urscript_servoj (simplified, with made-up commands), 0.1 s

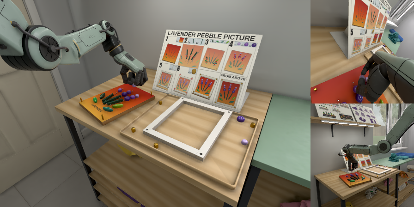R joints -10 31 61 -30 -92 89, 692 14 58, -2 11 -99, 18 -98 -11, 4, tips 23 39 129, 24 69 131, 8 53 78, -13 51 69. Torso joints 716. Base. Camera 50 -395 416, 77 37 -52, 40 -91 -6
servoj([-0.1787, 0.5442, 1.0690, -0.5309, -1.6084, 1.5464])
rq_move(247)
set_thumb([0.023, 0.039, 0.129])
set_index([0.024, 0.069, 0.131])
set_middle([0.008, 0.053, 0.078])
set_ring([-0.013, 0.051, 0.069])
set_torso([0.716])
set_base([0.000, 0.000, 0.0000])

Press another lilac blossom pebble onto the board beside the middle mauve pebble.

servoj([-0.1980, 0.5688, 1.0113, -0.5247, -1.5854, 1.5799])
rq_move(255)
set_thumb([0.023, 0.043, 0.127])
set_index([0.025, 0.065, 0.128])
set_middle([0.008, 0.052, 0.079])
set_ring([-0.013, 0.050, 0.070])
set_base([0.000, 0.000, 0.0001])
